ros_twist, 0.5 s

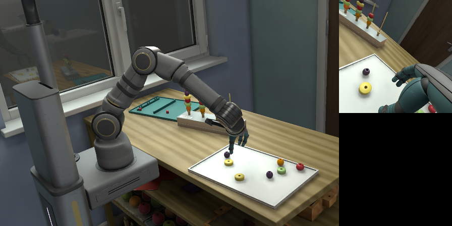R 394 -278 104, -2 23 -97, 98 20 3, 52, tips 13 7 104, 20 72 105, 5 72 105. Base. Camera -477 -1148 746, 53 76 -37, 79 -61 -12

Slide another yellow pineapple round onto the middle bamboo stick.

twist: {linear: {x: -0.053, y: -0.068, z: -0.085}, angular: {x: -0.02, y: 0.00, z: 0.03}}
gripper: {position: 0.052}
thumb: {thumb_x: 0.000, thumb_y: 0.000, thumb_z: 0.000}
index: {index_x: 0.000, index_y: 0.000, index_z: 0.000}
middle: {middle_x: 0.000, middle_y: 0.000, middle_z: 0.000}
cmd_vel: {linear: {x: 0.000, y: 0.000}, angular: {z: 0.000}}
